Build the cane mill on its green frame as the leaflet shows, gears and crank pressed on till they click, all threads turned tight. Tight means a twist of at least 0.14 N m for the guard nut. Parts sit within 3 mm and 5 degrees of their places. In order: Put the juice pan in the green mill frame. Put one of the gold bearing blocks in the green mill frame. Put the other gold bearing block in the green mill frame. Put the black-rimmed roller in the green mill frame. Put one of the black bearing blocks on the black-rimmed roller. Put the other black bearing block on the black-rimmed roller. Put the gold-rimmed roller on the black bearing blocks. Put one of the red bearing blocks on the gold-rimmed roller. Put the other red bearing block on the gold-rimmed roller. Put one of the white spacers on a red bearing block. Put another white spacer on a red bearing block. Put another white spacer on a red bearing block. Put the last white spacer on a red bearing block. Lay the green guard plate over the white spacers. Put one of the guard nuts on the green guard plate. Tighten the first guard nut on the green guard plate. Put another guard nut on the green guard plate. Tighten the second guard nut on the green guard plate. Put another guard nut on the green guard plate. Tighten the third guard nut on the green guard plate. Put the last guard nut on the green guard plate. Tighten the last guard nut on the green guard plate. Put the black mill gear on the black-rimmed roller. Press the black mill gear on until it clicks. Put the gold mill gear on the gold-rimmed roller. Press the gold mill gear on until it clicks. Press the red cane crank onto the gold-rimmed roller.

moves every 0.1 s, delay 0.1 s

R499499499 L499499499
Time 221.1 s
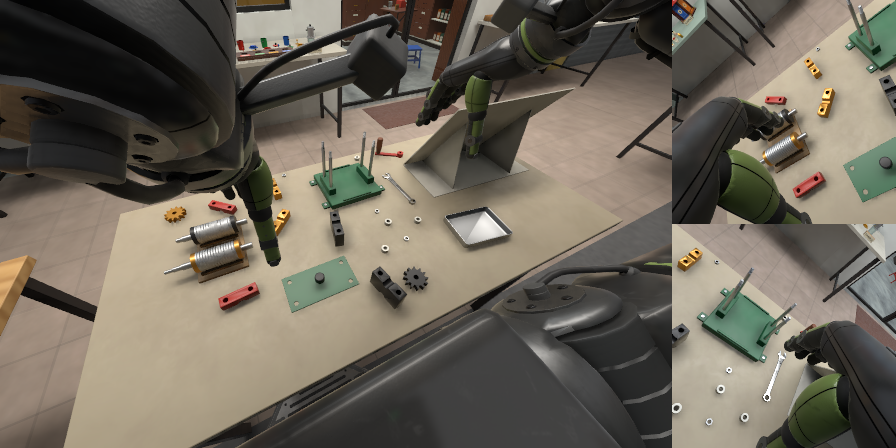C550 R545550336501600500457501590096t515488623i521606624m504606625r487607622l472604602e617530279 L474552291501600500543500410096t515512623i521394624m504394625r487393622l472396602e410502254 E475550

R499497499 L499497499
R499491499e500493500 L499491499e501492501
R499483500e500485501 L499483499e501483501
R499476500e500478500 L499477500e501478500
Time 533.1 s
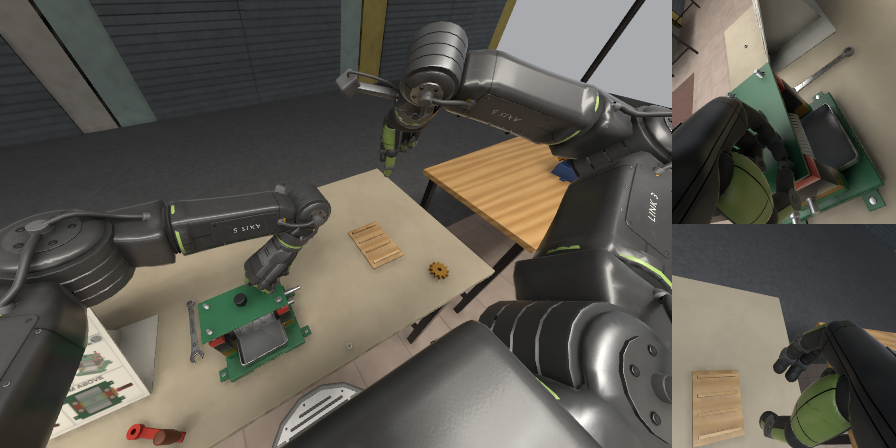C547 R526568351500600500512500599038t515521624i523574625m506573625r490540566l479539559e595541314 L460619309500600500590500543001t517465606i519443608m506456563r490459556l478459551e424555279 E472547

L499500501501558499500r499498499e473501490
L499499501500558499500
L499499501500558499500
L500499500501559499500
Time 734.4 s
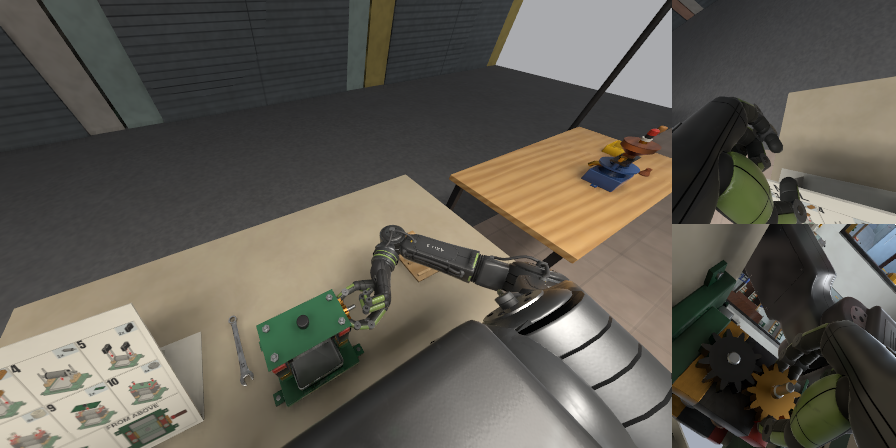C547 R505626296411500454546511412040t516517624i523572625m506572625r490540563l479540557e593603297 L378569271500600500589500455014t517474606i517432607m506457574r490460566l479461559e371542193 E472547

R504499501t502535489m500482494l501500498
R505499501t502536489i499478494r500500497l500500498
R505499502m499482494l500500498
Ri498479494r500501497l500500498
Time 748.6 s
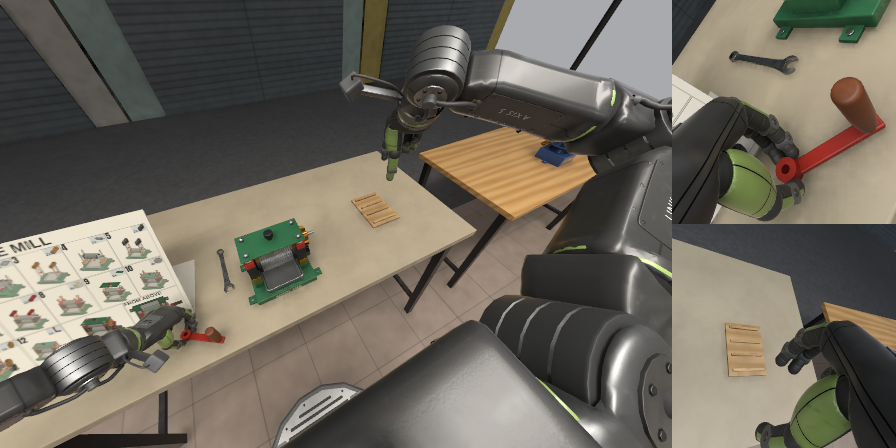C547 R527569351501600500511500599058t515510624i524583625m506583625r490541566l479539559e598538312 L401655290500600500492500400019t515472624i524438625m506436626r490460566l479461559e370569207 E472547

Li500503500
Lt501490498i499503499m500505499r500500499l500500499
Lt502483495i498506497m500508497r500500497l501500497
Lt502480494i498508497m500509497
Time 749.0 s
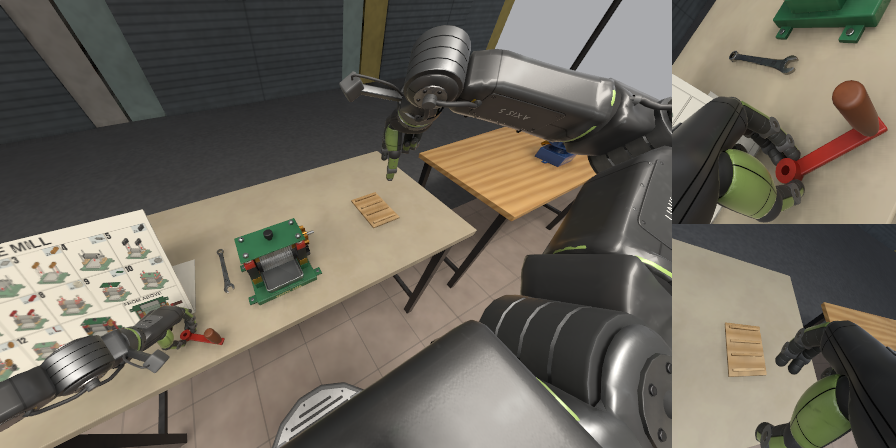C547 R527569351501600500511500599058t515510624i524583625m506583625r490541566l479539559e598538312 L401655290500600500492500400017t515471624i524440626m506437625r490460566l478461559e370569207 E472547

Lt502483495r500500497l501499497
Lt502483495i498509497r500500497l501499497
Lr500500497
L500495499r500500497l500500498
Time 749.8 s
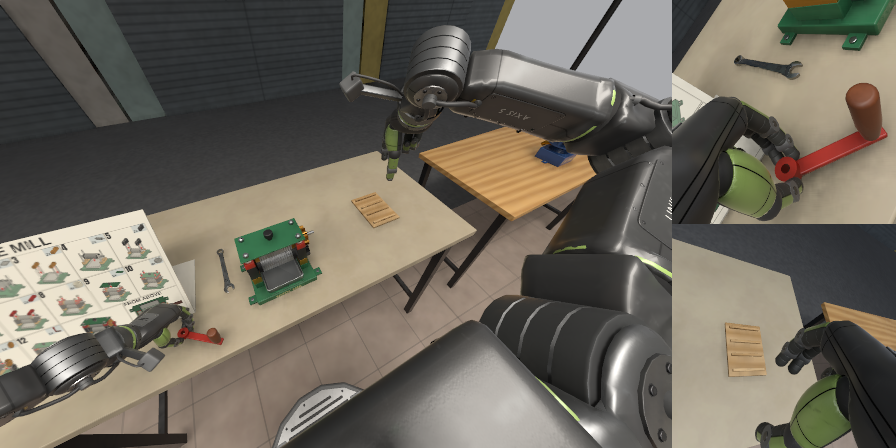C547 R527569351501600500511500599058t515510624i524583625m506583625r490541566l479539559e598538311 L401650290499600500492500400015t515469624i524440625m506438625r491460558l479460553e370567206 E472547

L501487499t503478493i498512496m499511496r499499499
Lt503475491i498513495m499512495r499499499
Ll500499499
L500498499i497513495r500499499
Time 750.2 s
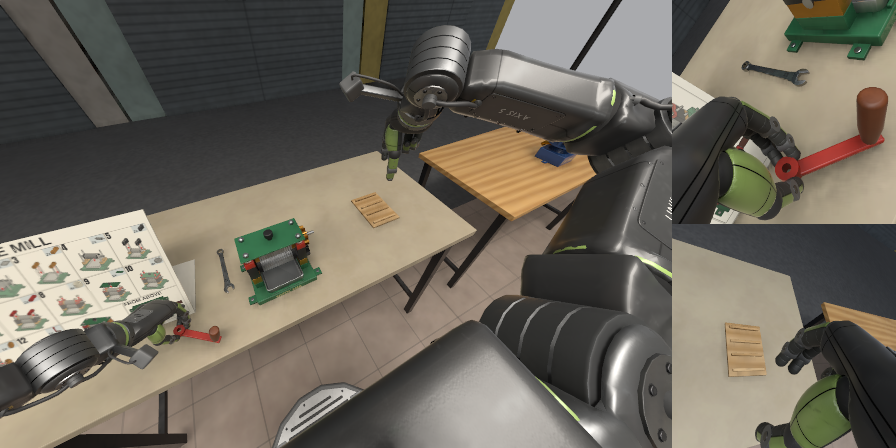C547 R527569351501600500511500599058t515510624i524583625m506583625r490541566l479539559e598538312 L401646290499600500492500400014t515469624i525441625m505438624r490459557l479459551e369565204 E472547

hold
L501496499
L501486499
L500474499
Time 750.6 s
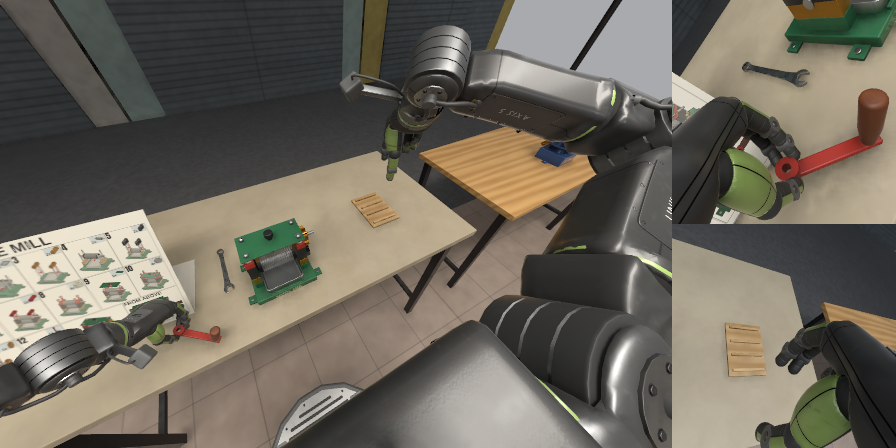C547 R527569351501600500511500599058t515510624i524583625m506583625r490541566l479539559e598538311 L401645290499600500492500400014t515469624i524441625m505438624r490458556l478458551e369565204 E472547

L500473499
L501478499e499488497
L500487499
L500495500500500500500
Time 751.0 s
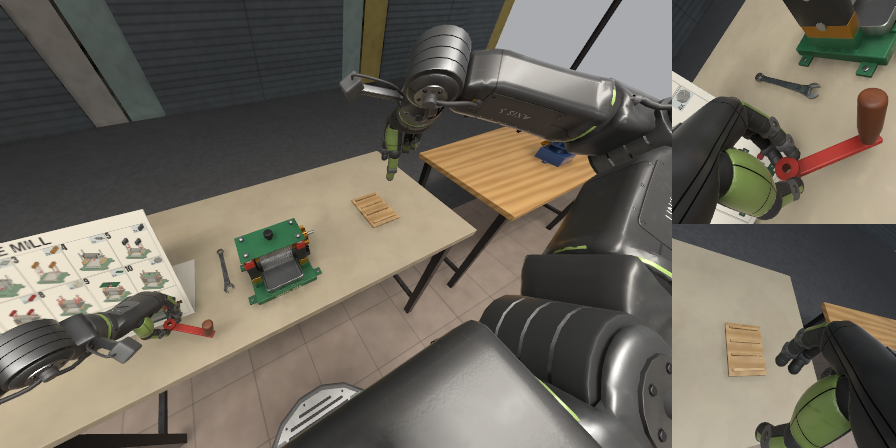C547 R527568351501600500511500599058t515510624i524583625m506583625r490541566l479539559e598538312 L401635290499600500492500400014t515469624i524441625m505438624r490458556l478458551e369560202 E472547

hold
hold
hold
Lm500510496r500499500
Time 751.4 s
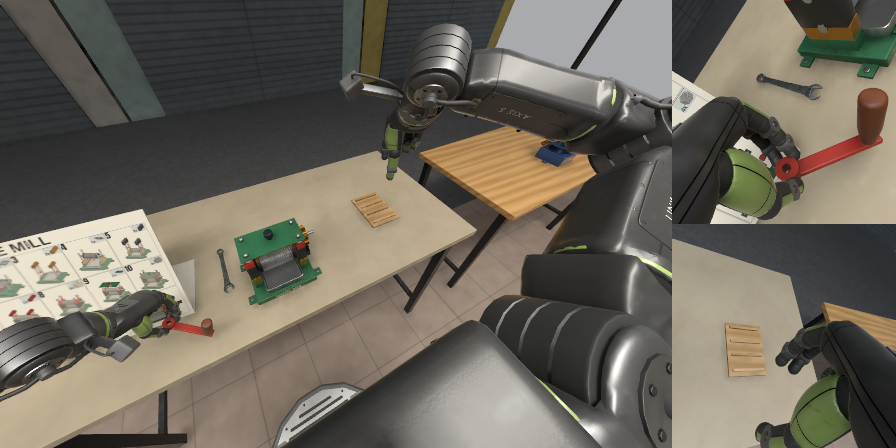C547 R527568351501600500511500599058t515510624i524583625m506583625r490541566l479539559e598538312 L401635290499600500492500400014t515469624i524441625m505438624r490458556l478458551e369559202 E472547

L501499498
hold
L500499498
hold
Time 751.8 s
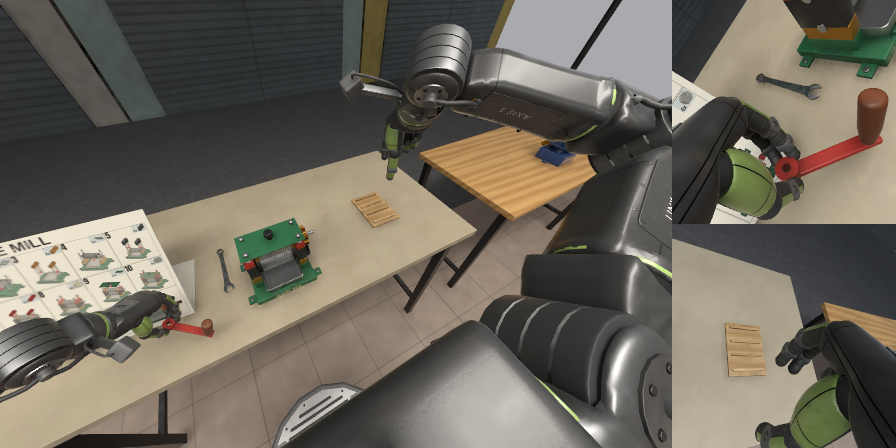C547 R527568351501600500511500599058t515510624i524583625m506583625r490541566l479539559e598538312 L401635290499600500492500400014t515469624i524441625m505438624r490457556l478458551e369559202 E472547

hold
hold
B500498500
B498492500
B496484500
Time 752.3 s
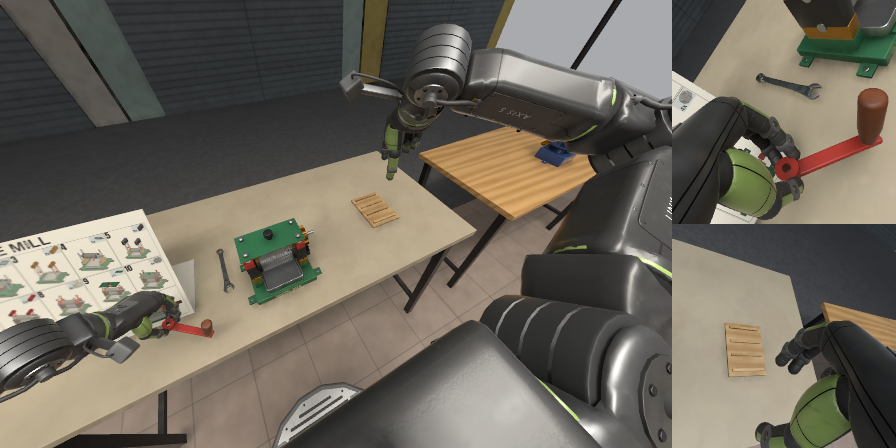C547 R528568352501600500511500599058t515510624i524583625m506583625r490541566l479539559e598538312 L401635290499600500492500400014t515469624i524441625m505438624r490457556l478458551e369559202 E472547

Lt501476490 B494476500
B492468500
B490460500
B488454500
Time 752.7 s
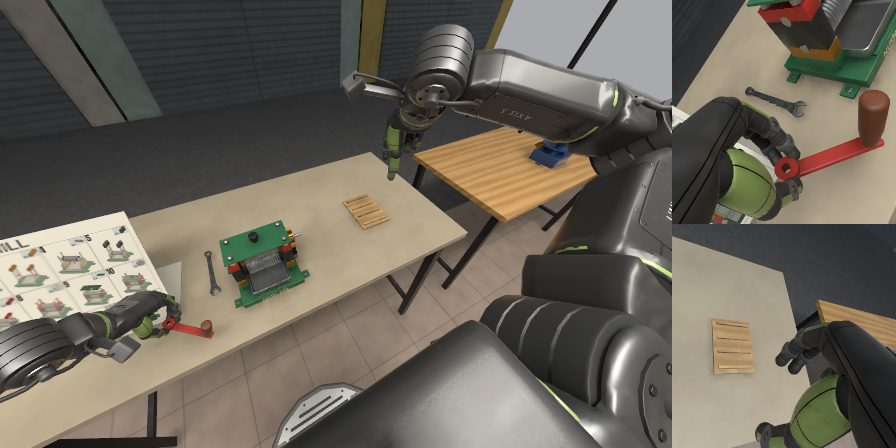C547 R528568352501600500511500599058t515510624i524583625m506583625r490541566l479539559e597538311 L402635290500600500492500400014t514468623i524441625m505438624r490457556l478458551e368559201 E472547

B487450499
B486446499
B486441500
B485439500
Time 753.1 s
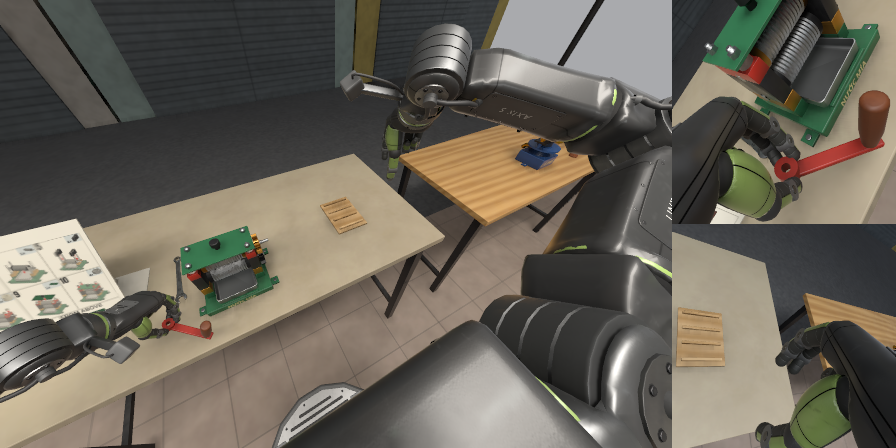C547 R528568351501600500511500599058t515510624i524583625m506583625r490541566l479539559e595538311 L401635290499600500492500400014t514468623i524441625m505438624r490457556l478458551e366559201 E472547

B485439500
Lt503477491i497514494m501511496 B485439499
B485439500
B485443500
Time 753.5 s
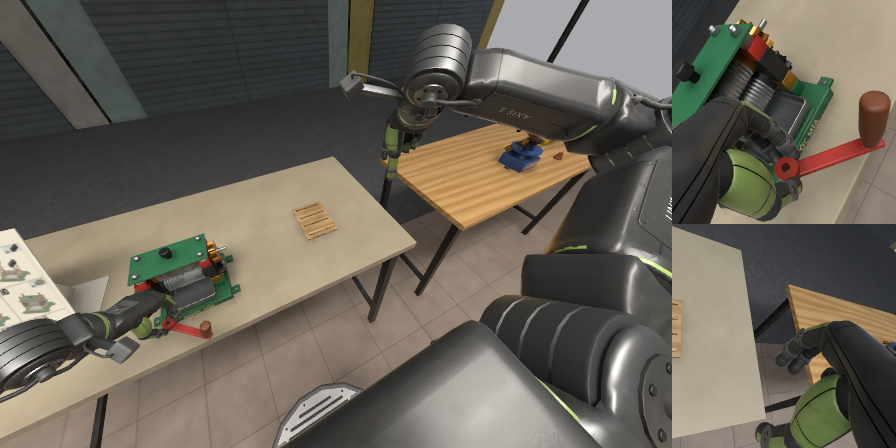C547 R527568351501600500511500599058t515510624i524583625m506583625r490541566l479539559e595538311 L401635290499600500492500400014t514469623i524441625m506438624r490457556l478458551e365559200 E472547

B486446500
B488450499
B489456500
B490462500
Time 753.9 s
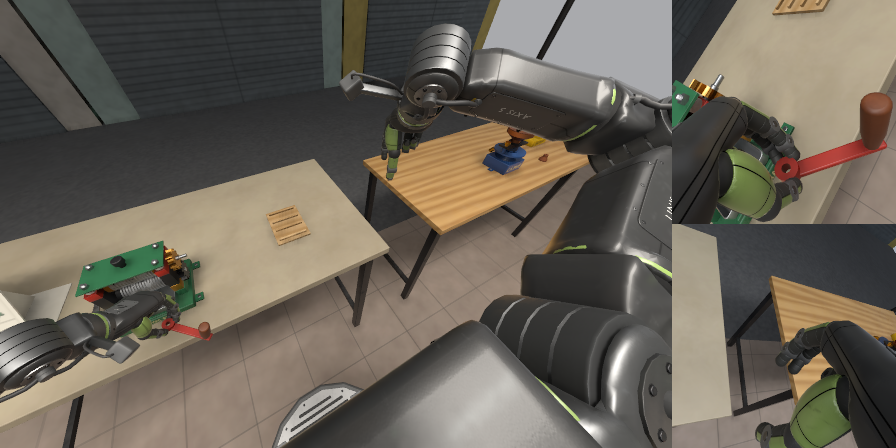C547 R527568352500600500511500599058t515510624i524583625m506583625r490541566l479539559e595538311 L401635290499600500492500400014t514469623i524441625m507438624r490457556l478458551e366559201 E472547

B492469500
B494477500
B496486500
B499493500
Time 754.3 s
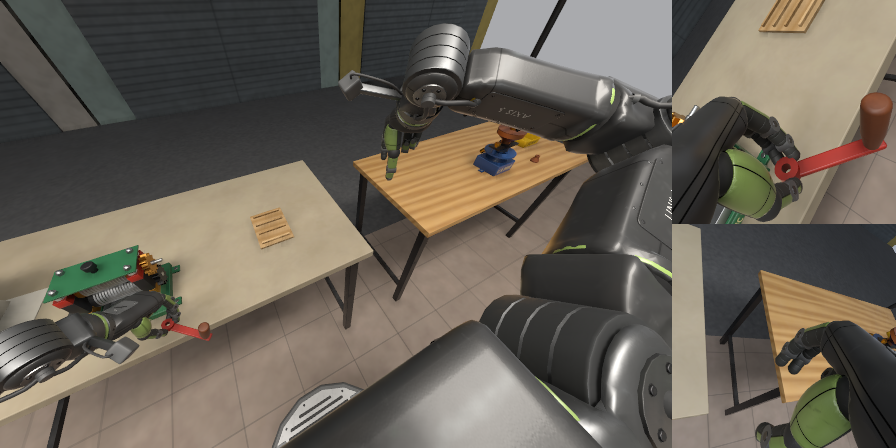C547 R527568351500600500511500599058t515510624i524583625m506583625r490541566l479539559e596537311 L400635289499600500492500400014t514469623i524441625m507438624r490457556l478458551e367559201 E472547

hold
hold
Lt504476491
hold
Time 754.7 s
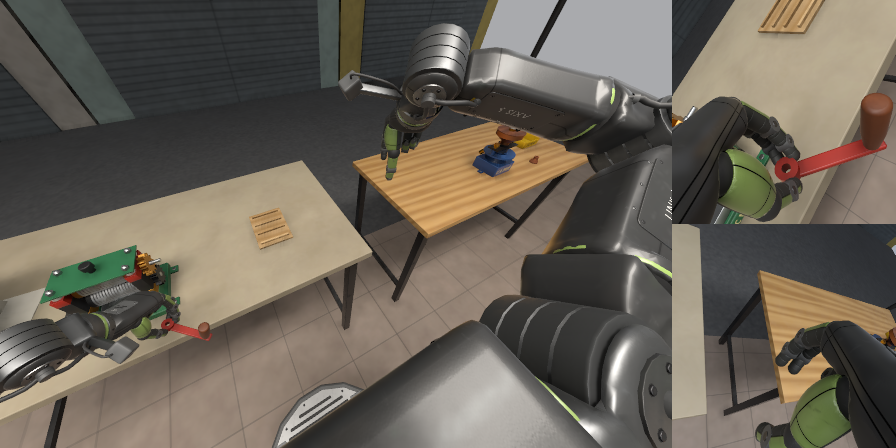C547 R527568351501600500511500599058t515510624i524583625m506583625r490541566l479539559e598537312 L401635290499600500492500400014t514469623i524441625m507438624r490457556l478458551e369559201 E472547

hold
hold
hold
hold
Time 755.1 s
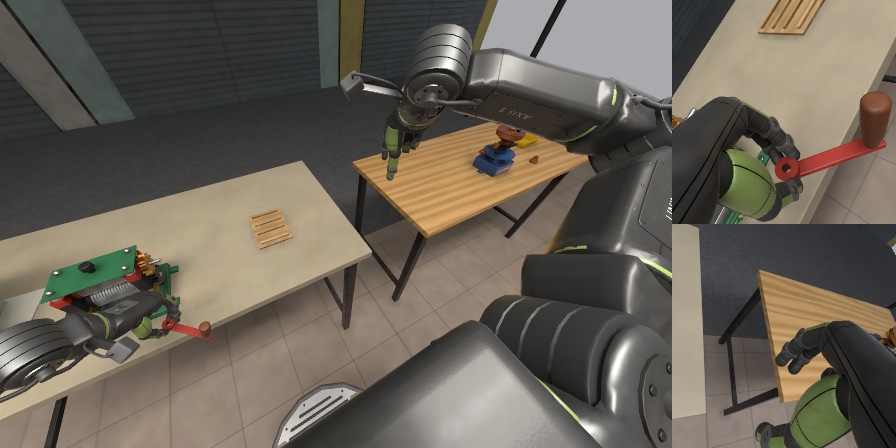C547 R527568351500600500511500599058t515510624i524583625m506583625r490541566l479539559e598538312 L401635290499600500492500400014t514469623i524441625m507438624r490457556l478458551e369559201 E472547

hold
L501498502498497508500
L500496508497493517500
L498493519497491523500
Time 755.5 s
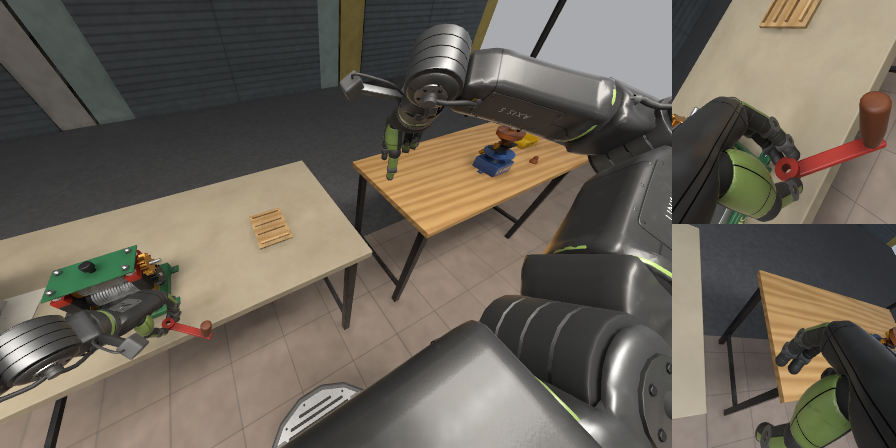C547 R528568352501600500511500599058t515510624i524583625m506583625r490541566l479539559e598538312 L401635291491600498495497400014t514469623i524441625m507438624r490457556l478458551e369559204 E472547

L494490529496489528500
L491487537495488530500
L490486542495488531500
L489486544495488531500
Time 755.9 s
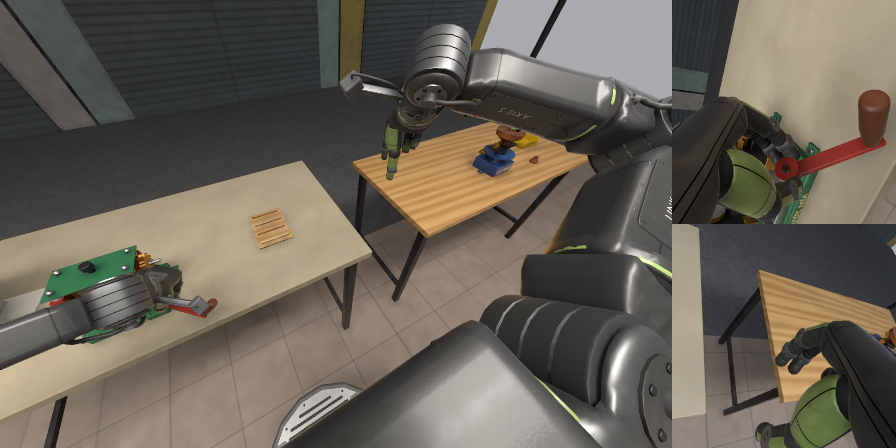C547 R527568352501600500511500599058t515510624i524583625m506583625r490541566l479539559e598538312 L396630304453587486515492401014t514469623i524441625m507438624r490457556l478458551e373560228 E472547

L488486543495488531500
L488487542495488531500
L488490540495489529500e555499556
L489498534496491525500e554505545
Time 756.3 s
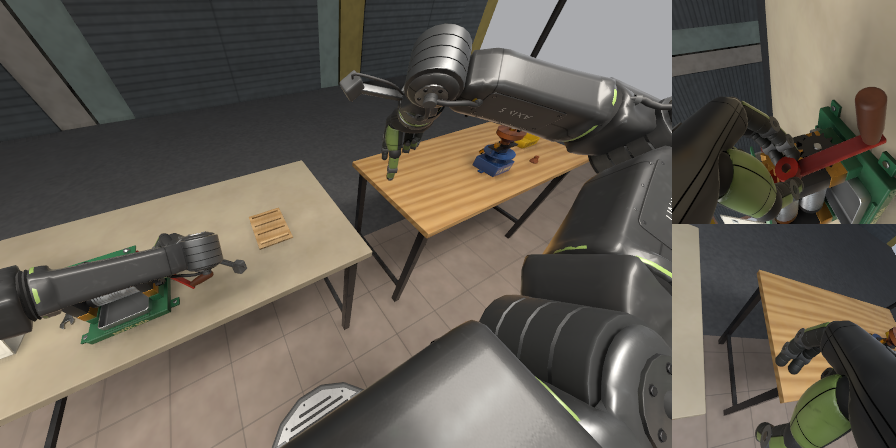C547 R528568351501600500511500599058t515510624i524583625m506583625r490541566l479539559e598538311 L389624322424556468536495407014t515469623i524441625m507438624r490457556l478458551e390560257 E472547

L491506526498493519500
L494513514499496511500
L496513505500499505500
L498508500500500502500
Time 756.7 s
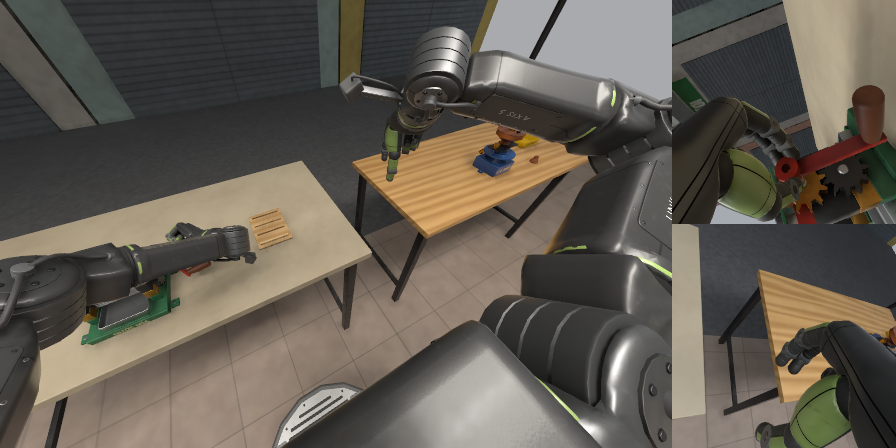C547 R527569351500600500511500599058t515510624i524583625m506583625r490541566l479539559e598538311 L386627331416536459545501411014t515469623i524441625m507438624r490457556l478458551e408566271 E472547

hold
hold
hold
L497499497499501505500
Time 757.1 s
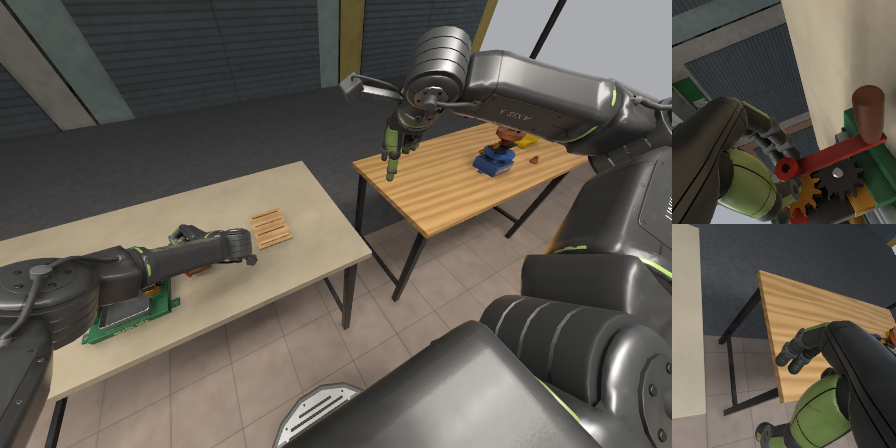C547 R527569351500600500511500599058t515510624i524583625m506583625r490541566l479539559e598538311 L386629331416535459545502411014t515469623i524441625m507438624r490457556l478458551e410568272 E472547

L494499495497501509500
L494500494497501509500
L494499494498501507500
L494498494
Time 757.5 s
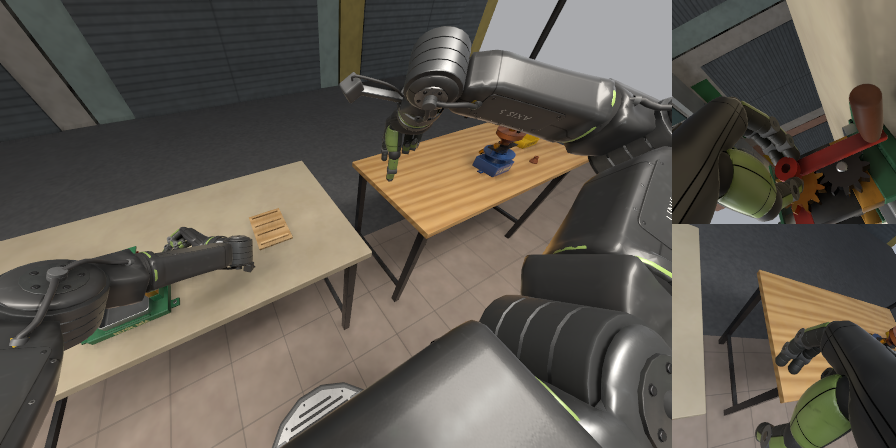C547 R527569351500600500511500599058t515510624i524583625m506583625r490541566l479539559e598538311 L384628330412524459543503410014t515469623i524441625m507438624r490457556l478458551e412569272 E472547

L493498495500500501500
L492499495
L493499495t504476492
L494499496
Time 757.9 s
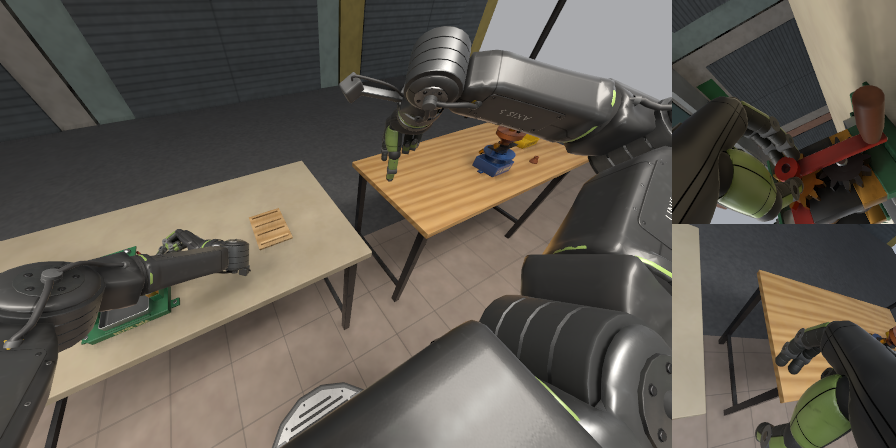C547 R527569351500600500511500599058t515510624i524583625m506583625r490541566l479539559e598538311 L381628328411521459543504410014t515469624i524441625m507438624r490457556l478458551e410569272 E472547

L496499497
hold
L499499498
hold
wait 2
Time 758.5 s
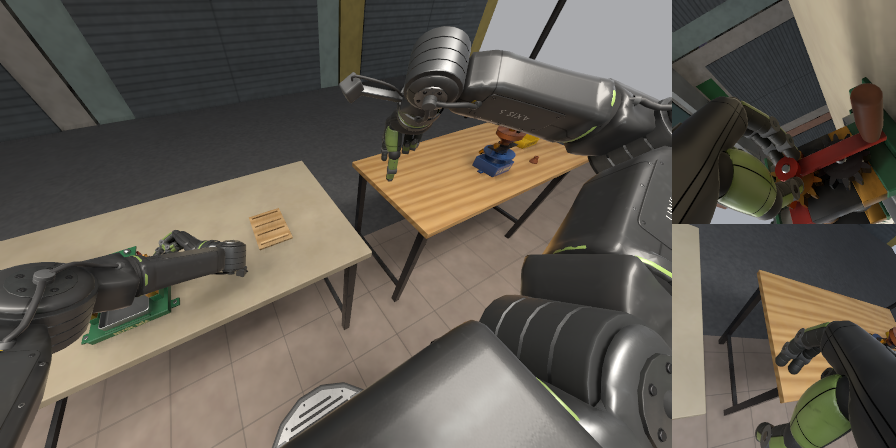C547 R527569351500600500511500599058t515510624i524583625m506583625r490541566l479539559e598538311 L380628327412521459543504410014t515469624i524441625m507438625r490457556l478458551e409569271 E472547

hold
L498499498
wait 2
Lt506463482i496520491m499517492l500500501
Lt507454473i495525487m498522488
Lt507454472m498523488
L499499498i495526487
Li494525487
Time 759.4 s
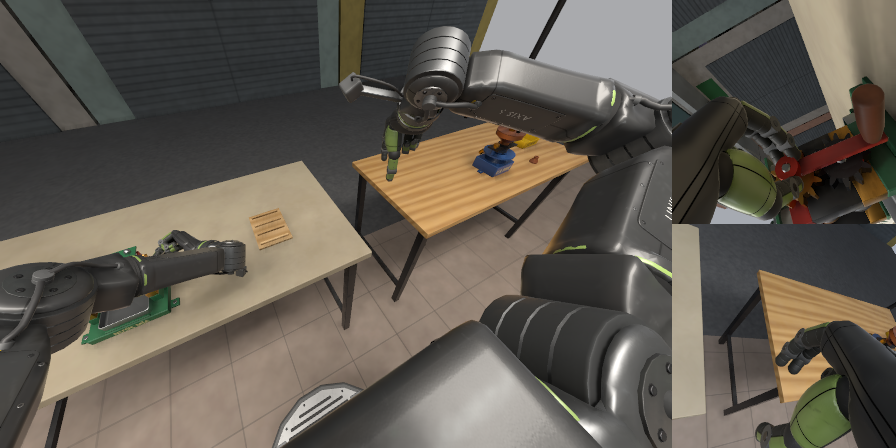C547 R527569351500600500511500599058t515510624i524583625m506583625r490541566l479539559e598538311 L379628327411521459543504410013t515468623i525441625m507438624r490457556l478458551e409569271 E472547

hold
hold
L497499497
L494499496
L491499495
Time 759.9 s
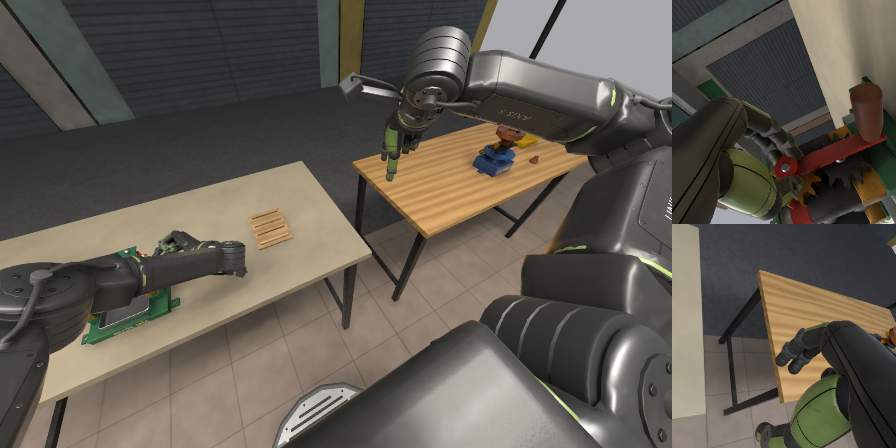C547 R527569351500600500511500599058t515510624i524583625m506583625r490541566l479539559e598538311 L379628327411521459543504410012t515467623i525441625m506438625r490457556l478458551e408569271 E472547

L490499494
L487499492
L483499490
L481499490
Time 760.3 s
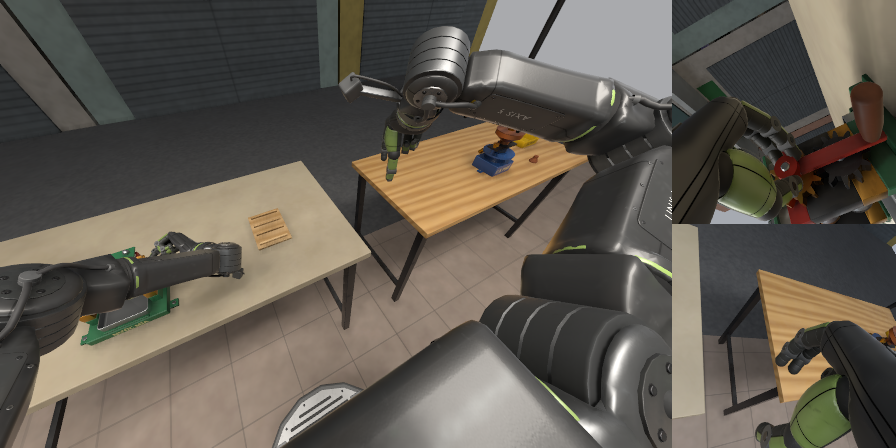C547 R527569351500600500511500599058t515510624i524583625m506583625r490541566l479539559e597538311 L377628326411522460542504409012t515467623i525441625m506438624r490457556l478458551e406568270 E472547

L479499489i494524488m499524487l500500499
L479499489
L479499489
hold
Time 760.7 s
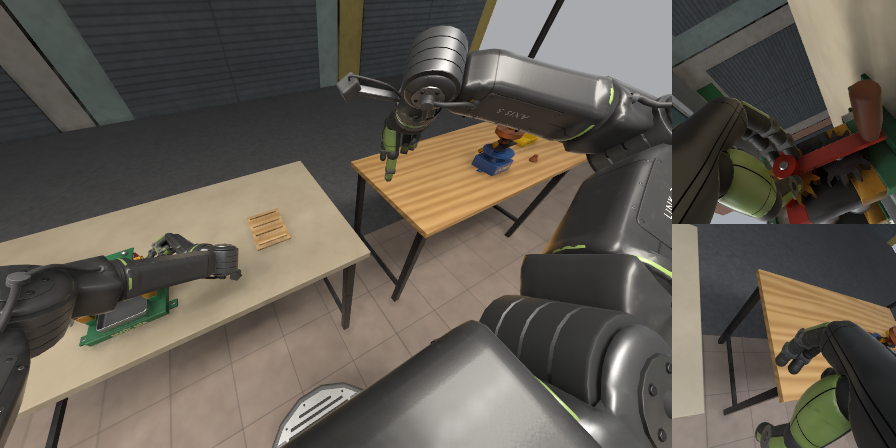C547 R526569351500600500511500599058t515510624i524583625m506583625r490541566l479539559e595537311 L376628325411523461541503409012t515467623i524441625m504439624r490457556l478458551e403567268 E472547

hold
hold
hold
L484499492
L489499494
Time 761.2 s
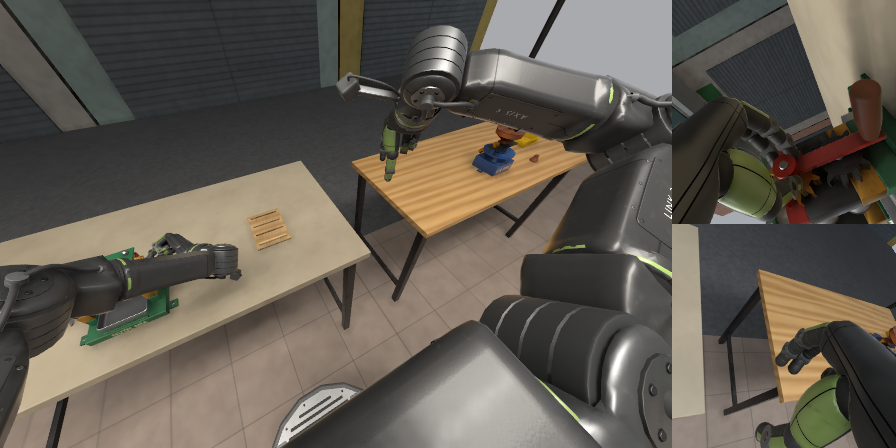C547 R526569351500600500511500599058t515510624i524583625m506583625r490541566l479539559e595537311 L376628325411523461541503409012t515467623i524441625m503439624r490457556l478458550e403567268 E472547

L493499496
L498499498
L501499500
L503499501
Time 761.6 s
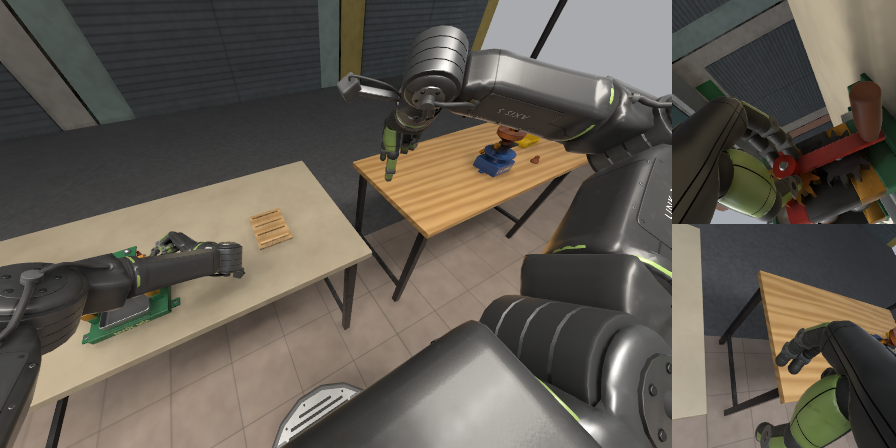C547 R527569351501600500511500599058t515510624i524583625m506583625r490541566l479539559e597537311 L378628326411522459542503409012t515467623i524441625m503439624r490457556l478458550e407568270 E472547

L504499501
L504499501
hold
L504498501
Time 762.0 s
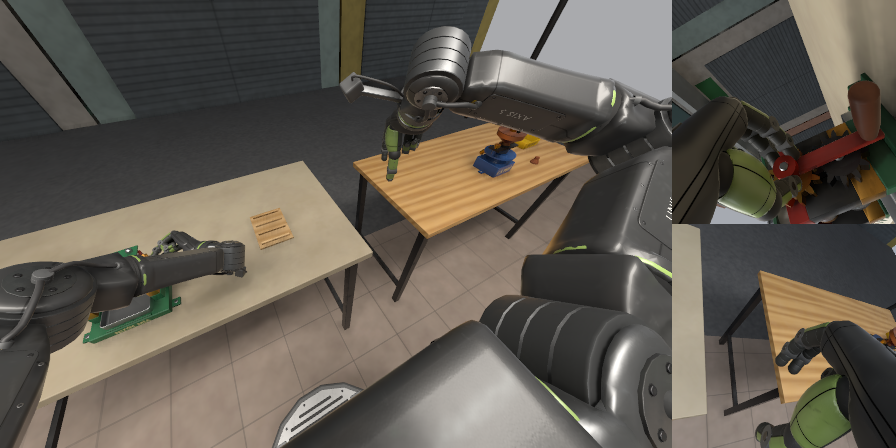C547 R528569351501600500511500599058t515510624i524583625m506583625r490541566l479539559e598538311 L379628327412521458543504410012t514467623i524441625m503439624r490457556l478458550e409569271 E472547

hold
hold
L501498500
L499498499
L498498498
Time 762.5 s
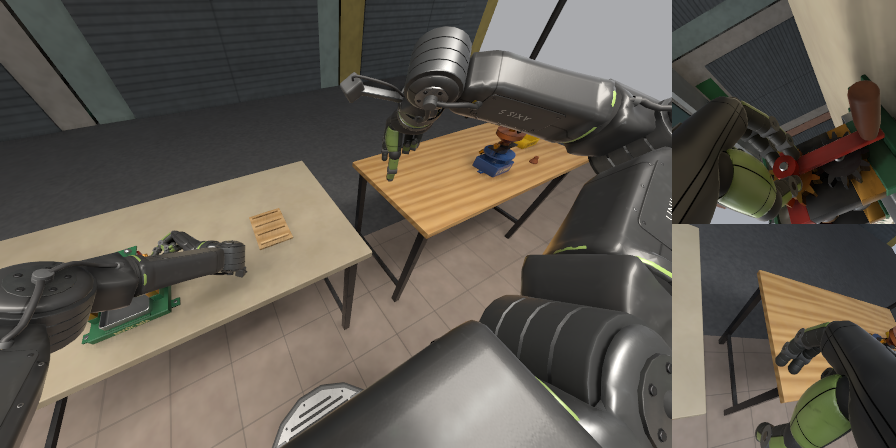C547 R528569351500600500511500599058t515510624i524583625m506583625r490541566l479539559e598538311 L379628327412522459543504410012t515467623i524441625m503439624r490457556l478458550e409568271 E472547

L497499498t505464483i497519492m502518491
L496499498t501487496i499507498m501506498
Lt500501500i499499500m499499500
Lt500502499i499496500m499497500
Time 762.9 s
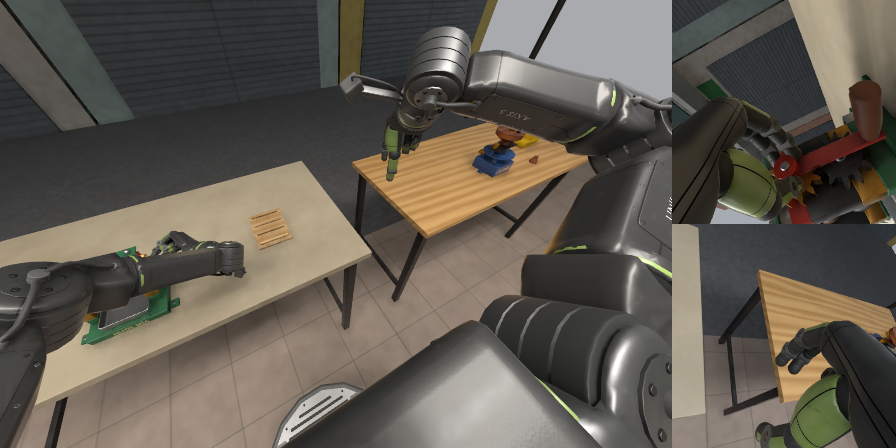C547 R527569351500600500511500599058t515510624i524583625m506583625r490541566l479539559e598538311 L378628327411522459543504410013t515468623i525441625m504439625r490457556l478458550e408568271 E472547

L497499497t500504499i499495500m499495500
Lt500508500i500490500m501489500r500502503l501501503
Lt500508501m502493500r500503504l500501503
Lt500504501i500495500m503496501r500502507l501502506
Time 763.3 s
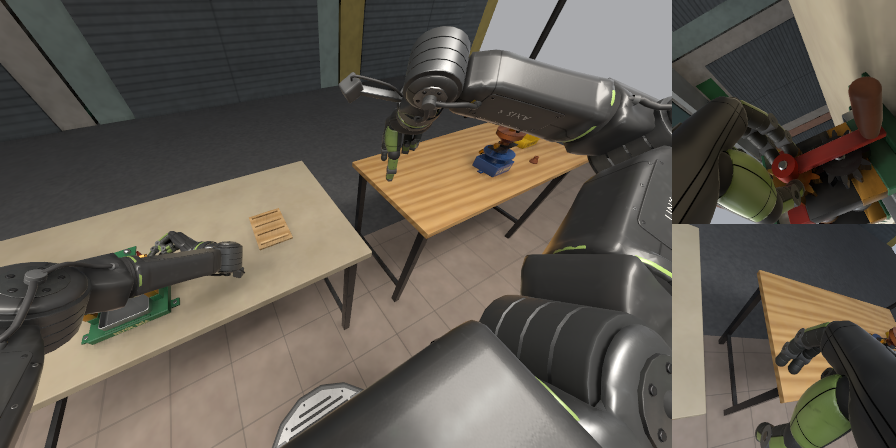C547 R527569351501600500511500599058t515510624i524583625m506583625r490541566l479539559e598538311 L378628326411522459543504410025t515473623i524434625m503433624r490458557l478459551e408568270 E472547

Ll500501503
Lr500500504
Ll500500502
Lr500500502
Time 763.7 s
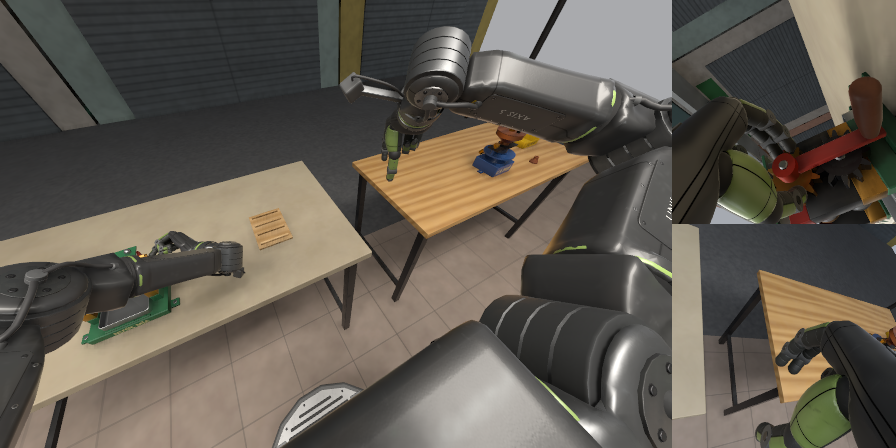C547 R527569351500600500511500599058t515510624i524583625m506583625r490541566l479539559e598538311 L378628326411522459543504410033t515478624i524429625m506429625r490460565l478461557e408568270 E472547

hold
L501499499l501500502
L509495503
L518489507t500507500i500493500m500493500
L522478509t500518500i500481500m500481500
L522468509t500529500i500471500m500471500
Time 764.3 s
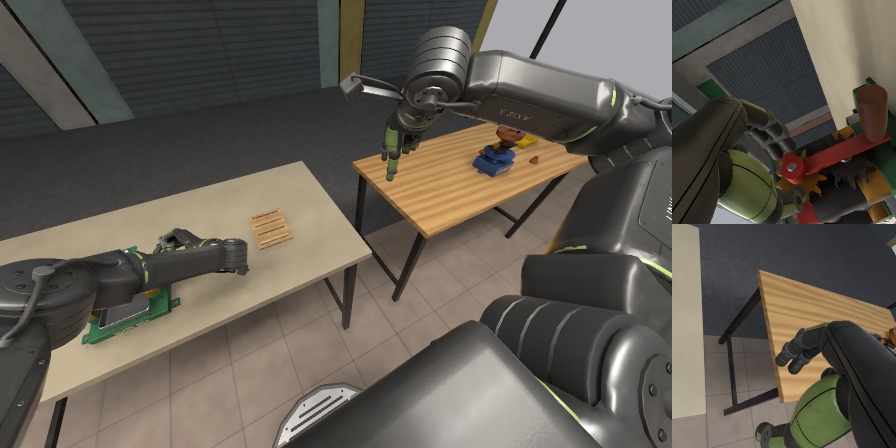C547 R527569351501600500511500599058t515510624i524583625m506583625r490541566l479539559e598538311 L382626328411522459543504410036t515479624i524428625m506427625r490460566l479461559e410567272 E472547

L519458509t500528499i500475500m500473500e506478506
L517454507e504476504
L515453506i500494498m500493499e504475502
L513455506500500501500i500497499
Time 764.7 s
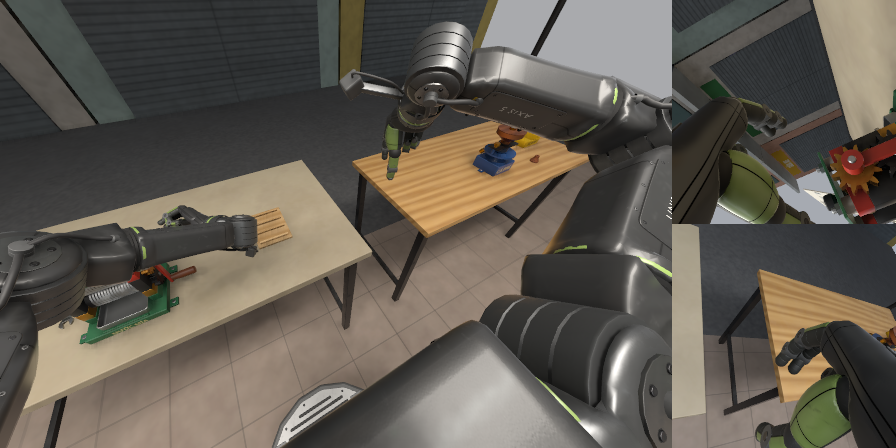C547 R527568351501600500511500599058t515510624i524583625m506583625r490541566l479539559e598537311 L391608333411522459543504410096t515511623i524397625m506395626r490460566l479461559e413557274 E472547

L511466504
L507476503
L503489500
L500496499500499500500
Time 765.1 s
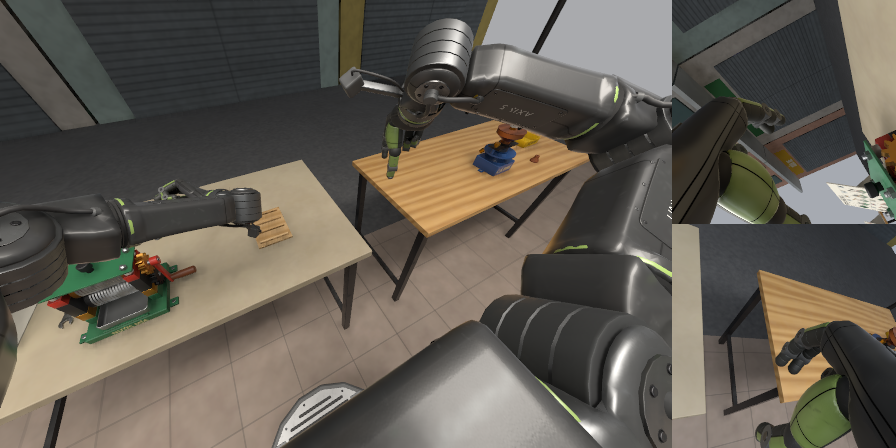C547 R527567351500600500511500599058t515510624i524583625m506583625r490541566l479539559e597537311 L396593335411521459543504410096t515513623i524394624m506393625r490460566l479461559e415548275 E472547

hold
hold
hold
hold
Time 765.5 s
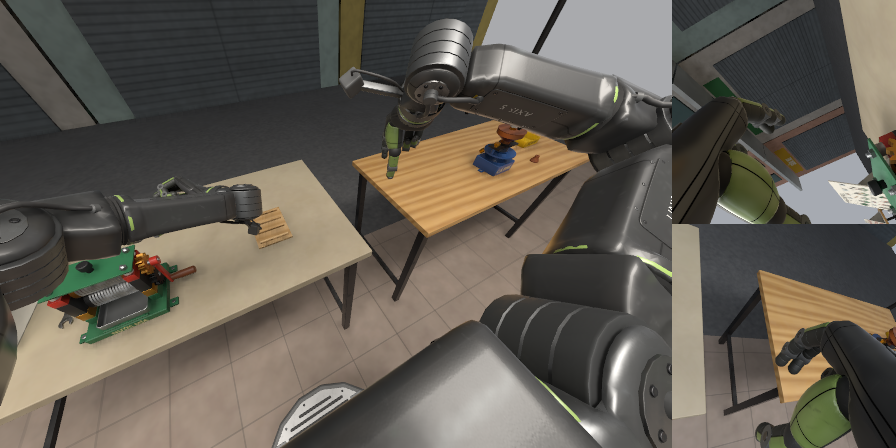C547 R527567351501600500511500599058t515510624i524583625m506583625r490541566l479539559e598537311 L396592336412521458543504410096t515513623i524394624m506393625r490460566l479461559e415547275 E472547

hold
hold
hold
hold
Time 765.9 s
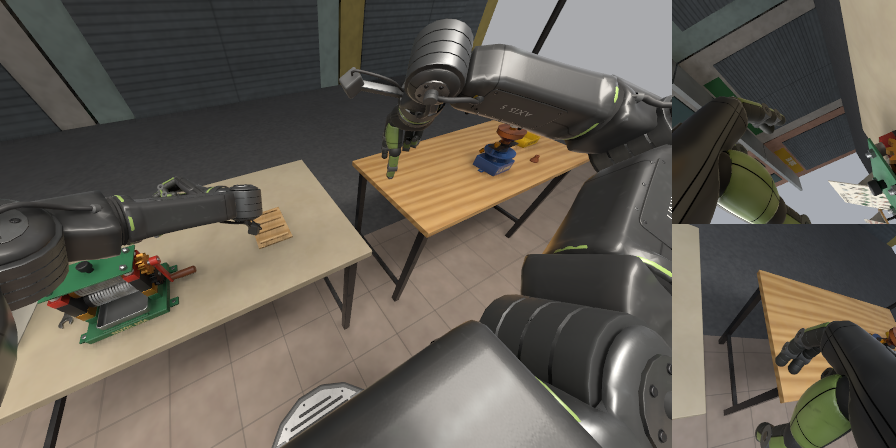C547 R527567351500600500511500599058t515510624i524583625m506583625r490541566l479539559e597537311 L396592336412521458543504410096t515513623i524394624m506393625r490460566l479461559e415547275 E472547

hold
hold
